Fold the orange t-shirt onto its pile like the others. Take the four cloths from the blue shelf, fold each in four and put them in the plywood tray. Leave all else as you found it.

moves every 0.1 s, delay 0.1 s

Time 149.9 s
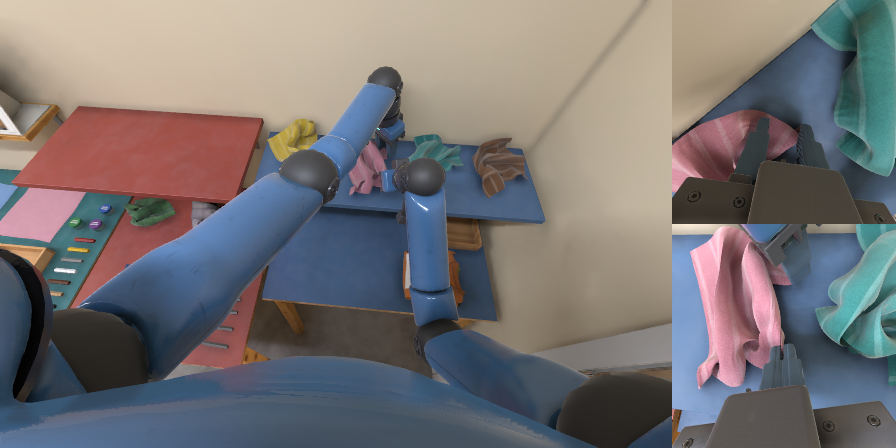C559 R534650373491578562599500515002e549647269 L536653402518597513559500419032e487592324

L499501500
L499501500
L500501500
L500501499
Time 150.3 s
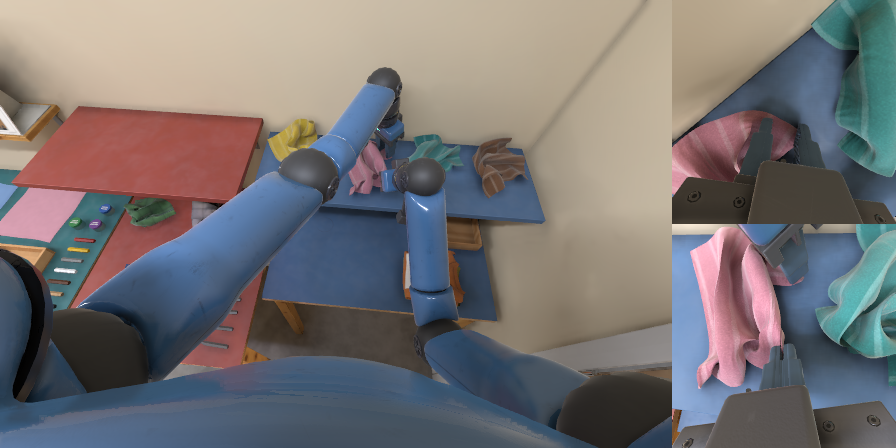C559 R534650373491578562599500515002e548647269 L536654402518597513559500419026e487592325

L500501499
L500502500500500500495
hold
L500500500
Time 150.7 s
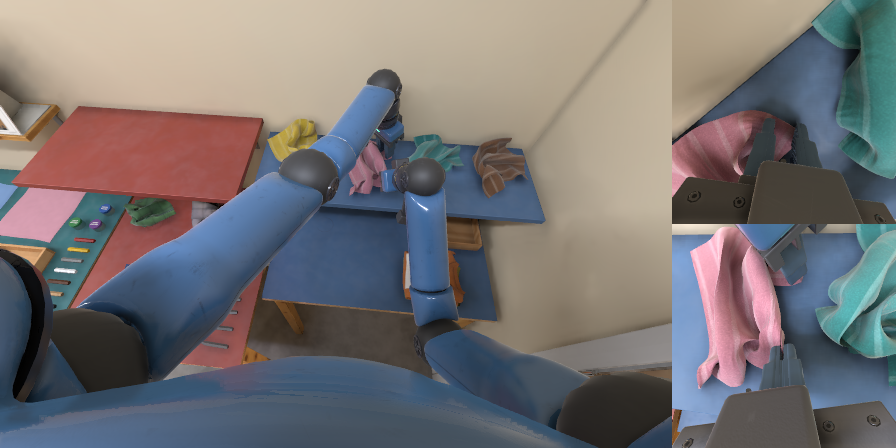C559 R534650373491578562599500515002e549647269 L536655402518597513559500419021e487591325

L500501500
L499502500500500500495
hold
hold
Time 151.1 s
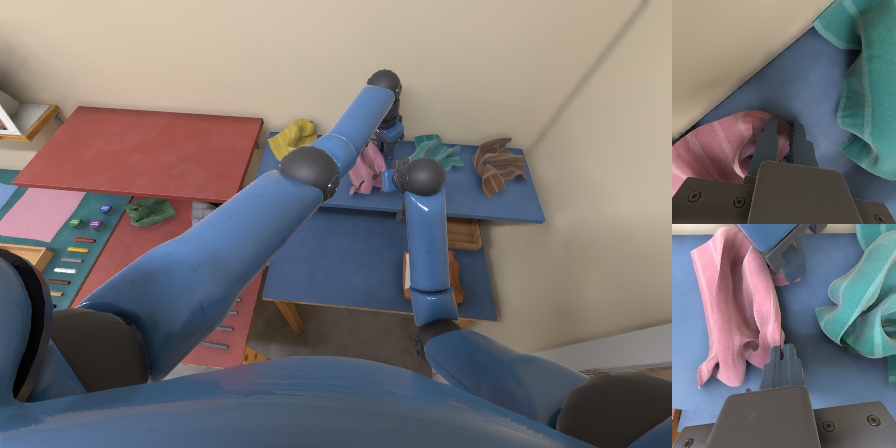C559 R534650373491578562599500515002e549647269 L536655403518597513559500419016e487591325

L500502500
R500500500 L499503500500500500494
hold
hold
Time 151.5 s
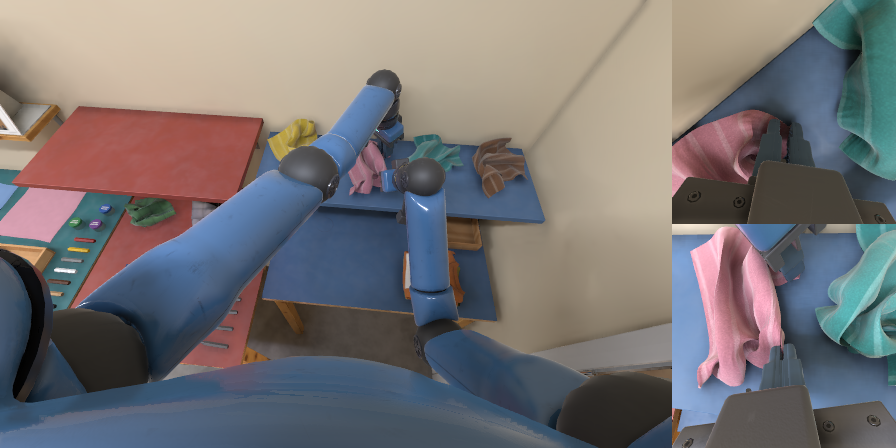C559 R534650373491578562599500515002e549647269 L536655403518597513559500419010e487591325

hold
L499502500500500500497
hold
L499503500
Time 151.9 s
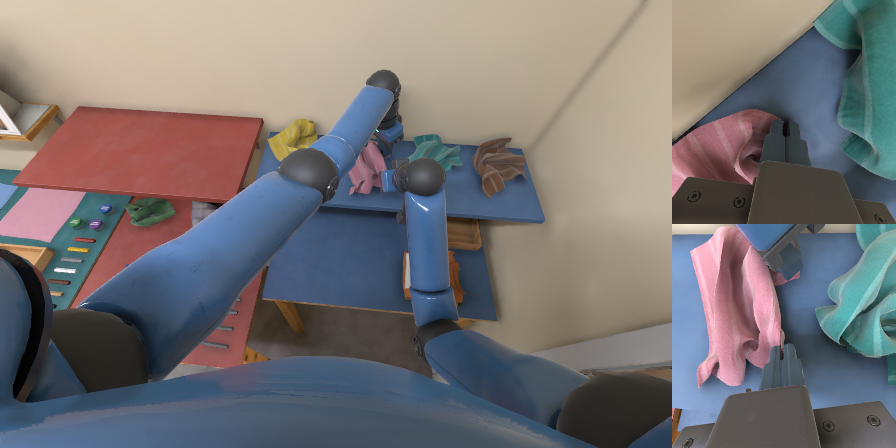C559 R534650373491578562599500515002e548647269 L535655403519597513559500419005e487592325

hold
L499503500500500500495
L499503501
hold
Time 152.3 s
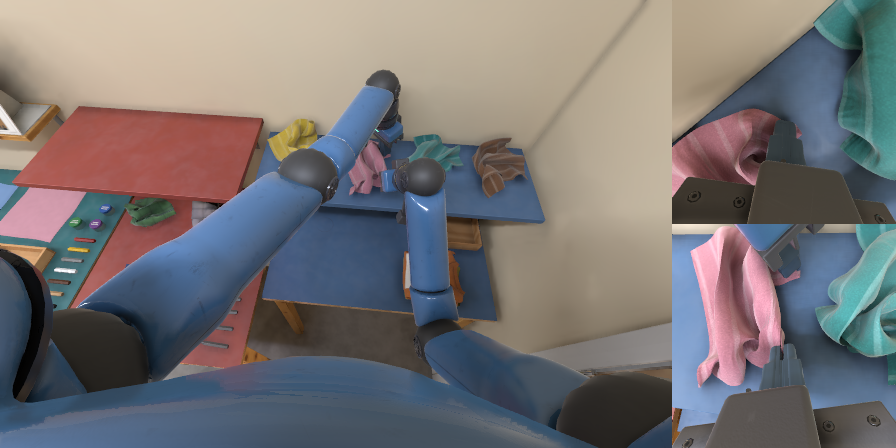C559 R534650373491578562599500515002e549647269 L535655403519597514559500419000e487591325

hold
hold
hold
L499504500
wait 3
L500495500
L499489500
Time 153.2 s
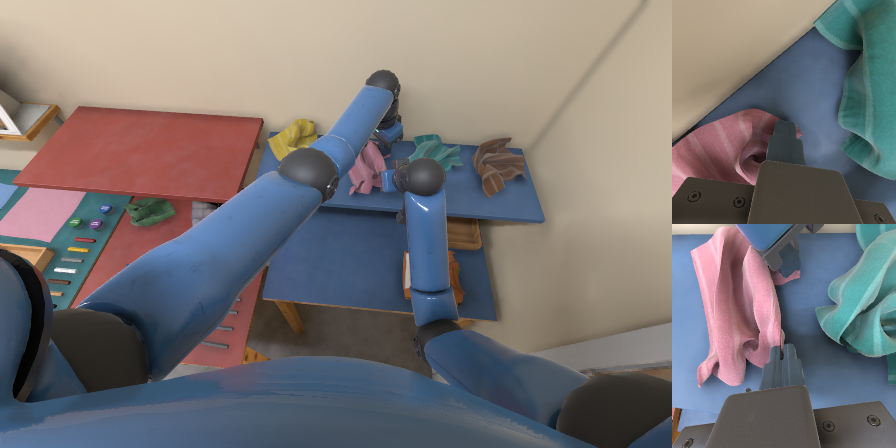C559 R534650373491578562599500515002e549647269 L535655403519597513559500419000e486592325

L500488500
L499491499500500500516
L499493499499500501500
L499496501499501502531
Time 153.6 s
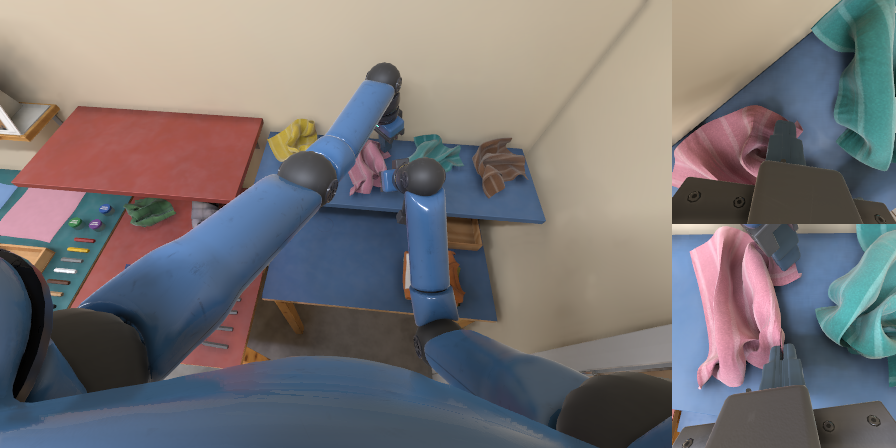C559 R534650372491578562599500515002e549647269 L535650403518597513559500419000e486592325

L500497503
L499498503499502501540
L498499502499502501532
Le502479505
